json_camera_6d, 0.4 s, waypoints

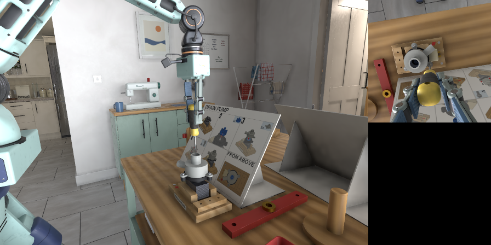R 31 -19 645, 4 98 20, -53 -15 83, 31. Base. Camera 374, -4 -98 -20
{"arm": {"position": [0.031, -0.019, 0.645], "rotation": [-0.844, 0.140, -0.517, -0.534, -0.151, 0.832], "gripper": 0.031}, "base": [0.000, 0.000, 0.000]}

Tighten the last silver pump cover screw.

{"arm": {"position": [0.030, -0.017, 0.649], "rotation": [-0.912, -0.044, 0.407, 0.407, -0.200, 0.891], "gripper": 0.022}, "base": [0.000, 0.000, 0.000]}
